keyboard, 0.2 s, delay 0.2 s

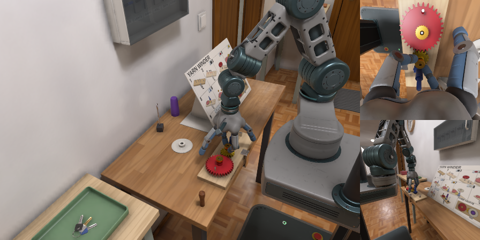R 131 670 727, 0 100 0, -29 0 96, 21, tips 0 -20 157, 102 0 153, 0 20 157, -102 0 153. Base. Camera 1500, -4 60 80, 100 7 0

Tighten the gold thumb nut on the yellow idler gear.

> q23 z8 thumb 0 -1 0 middle 0 1 0
